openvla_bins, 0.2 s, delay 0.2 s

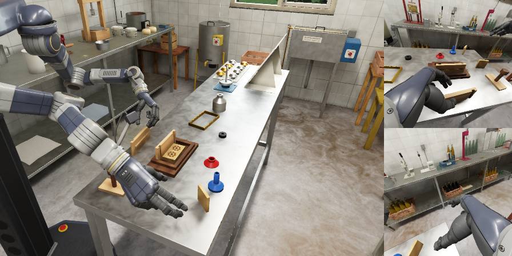R -50 159 656, 63 46 63, 42 48 -77, 96, tips 15 -11 123, 24 105 125, 6 106 125, -10 40 66, -22 39 59. L -201 -20 1125, -24 95 -18, -94 -19 27, 34, tips 15 -22 124, 23 -71 125, 7 -71 125, -10 -40 66, -22 -39 60. Base. Camera 669, 1 -85 -53

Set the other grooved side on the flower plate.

128 128 128 128 128 128 255 128 128 128 128 128 128 128 128 128 128 128 128 128 128 128 128 134 132 128 128 128 92 128 128 128 128 128 128 128 128 128 128 128 128 128 128 128 128 128 128
